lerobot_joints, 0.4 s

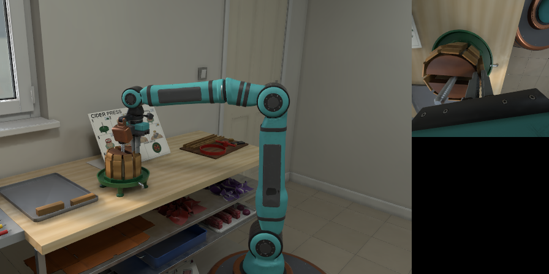R joints -38 -2 100 0 83 -75, 512 348 182, -1 0 -100, -92 -39 1, 6. Base. Camera -733 1117 671, 70 -66 -28, -68 -74 4
{"j1.pos": -37.5, "j2.pos": -2.4, "j3.pos": 100.1, "j4.pos": 0.3, "j5.pos": 82.8, "j6.pos": -75.4, "grip.pos": 6, "forward.pos": 0.0, "left.pos": 0.0, "turn_left.pos": 0.0}

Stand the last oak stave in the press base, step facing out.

{"j1.pos": -37.5, "j2.pos": -2.4, "j3.pos": 100.1, "j4.pos": 0.4, "j5.pos": 82.8, "j6.pos": -75.5, "grip.pos": 10, "forward.pos": 0.0, "left.pos": 0.1, "turn_left.pos": 0.0}
